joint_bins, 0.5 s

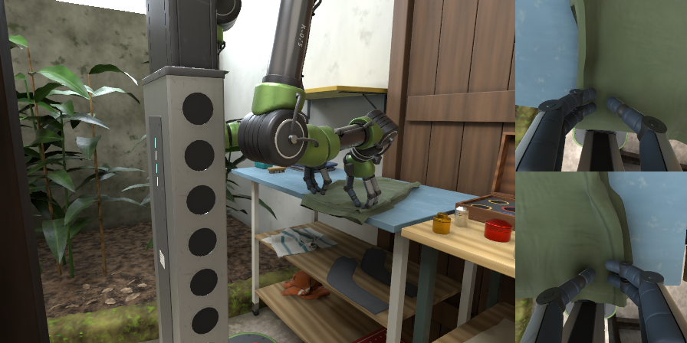R joints -7 -21 118 39 -84 89, 367 -115 821, 21 1 -98, 7 -100 0, 14, tips 0 -16 146, 12 15 147, -12 15 146. L joints -18 -20 118 34 -73 104, 371 76 821, 22 2 -98, 6 -100 0, 13, tips 0 16 145, 12 -15 147, -12 -13 146. Torso joints 654. Base. Camera -327 -722 1073, 49 86 -18, 87 -50 0

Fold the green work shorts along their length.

125 126 141 125 126 135 123 128 105 127 128 145 128 128 149 126 130 127 141 127 120 131 132 128 151 127 128 110 129 128 103 124 128 128 128 128
